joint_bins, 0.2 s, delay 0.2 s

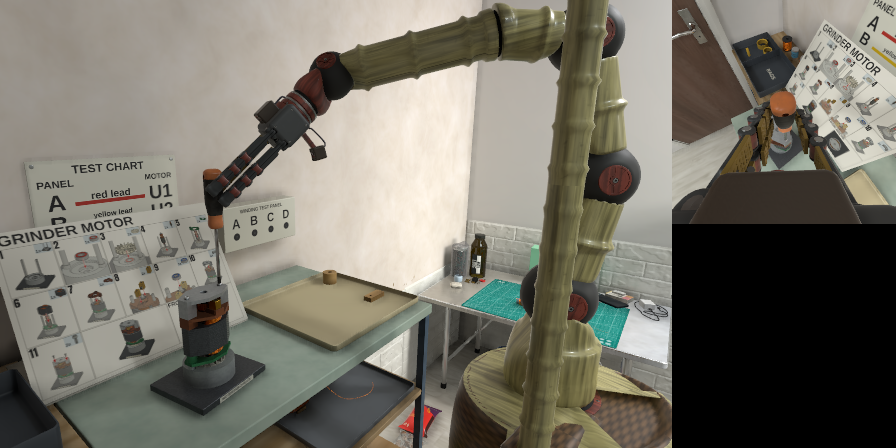R joints -41 -11 14 100 36 41 -52, 412 469 342, 22 70 -68, 95 -30 0, 32. Torso joints 60. Camera -244 781 440, 74 -64 -22, -65 -76 0

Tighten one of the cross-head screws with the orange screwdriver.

112 127 124 133 71 116 208 40 128
